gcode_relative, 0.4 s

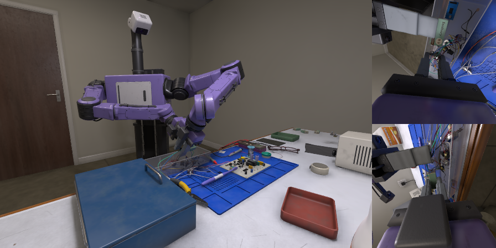R 333 327 78, 55 62 -56, -33 -45 -83, 16. L 397 302 74, -34 -45 -83, 53 63 -56, 24. Camera 1009 419 294, -97 -15 -19, -15 99 -1

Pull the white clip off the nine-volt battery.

T1 G91 G1 X-17.7 Y-33.2 Z21.0 A-1.2 B-7.2 C5.0 S0.0
T2 G91 G1 X-0.5 Y-0.2 Z-0.5 A1.5 B-1.4 C-0.3 S0.0
